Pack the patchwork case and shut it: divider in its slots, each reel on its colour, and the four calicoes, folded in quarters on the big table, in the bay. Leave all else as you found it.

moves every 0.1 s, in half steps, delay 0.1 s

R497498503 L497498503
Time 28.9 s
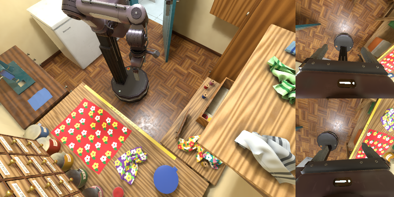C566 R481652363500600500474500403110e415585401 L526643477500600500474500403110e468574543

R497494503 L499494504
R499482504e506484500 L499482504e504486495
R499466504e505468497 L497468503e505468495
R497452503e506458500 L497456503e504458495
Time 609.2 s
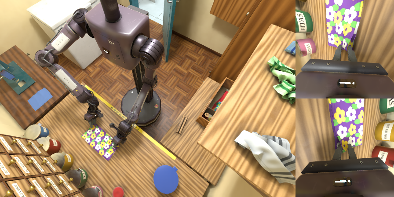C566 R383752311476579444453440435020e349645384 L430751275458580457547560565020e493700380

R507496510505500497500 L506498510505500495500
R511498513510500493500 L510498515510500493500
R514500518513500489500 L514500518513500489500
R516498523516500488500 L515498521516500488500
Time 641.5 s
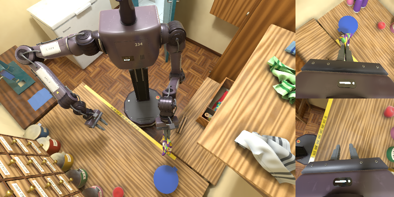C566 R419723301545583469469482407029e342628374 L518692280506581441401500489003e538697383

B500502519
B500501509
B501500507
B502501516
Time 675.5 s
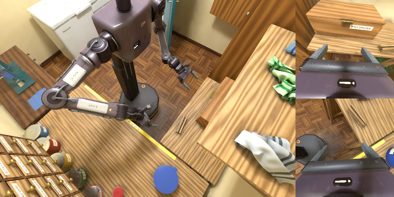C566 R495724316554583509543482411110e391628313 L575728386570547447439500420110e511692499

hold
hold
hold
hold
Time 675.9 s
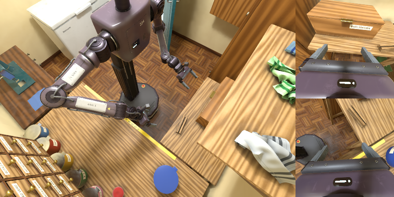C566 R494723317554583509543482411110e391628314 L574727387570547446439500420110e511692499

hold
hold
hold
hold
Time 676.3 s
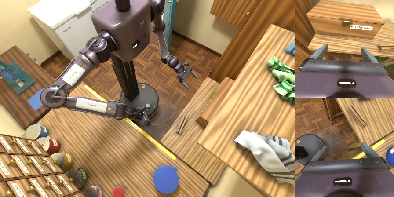C566 R494723317554583509543482411110e391628314 L574727386570547446439500420110e511692499

hold
hold
hold
hold
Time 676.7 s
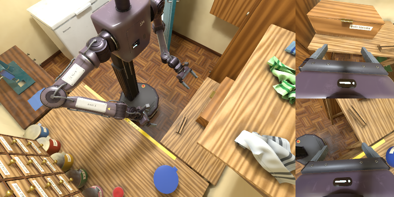C566 R494723317554583509543482411110e391628314 L574727387570547446439500420110e511692499

done
